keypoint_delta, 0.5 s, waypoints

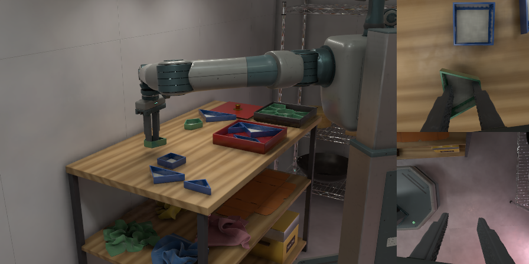R 795 409 1881, 0 100 0, 69 0 72, 52. L -182 574 1576, 0 100 -1, -51 -1 -86, 35. Base. Camera 637, 0 33 95, 100 1 0

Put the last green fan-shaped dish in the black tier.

R500500501501501499501501499 L608464591497501493505501507 B500500500
